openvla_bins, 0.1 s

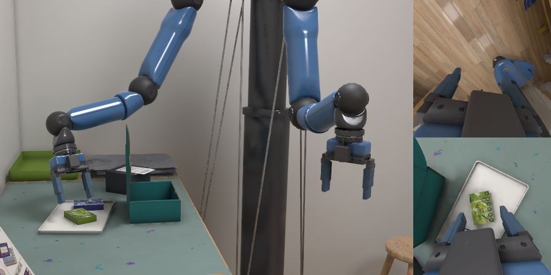R -379 171 1605, 26 95 -17, -77 10 -63, 79. L 339 128 1350, -1 98 18, -80 -12 58, 94. Base. Camera 527, 2 -98 -18

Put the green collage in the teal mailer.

128 128 128 128 127 127 214 128 128 128 128 128 128 255 128 128 128
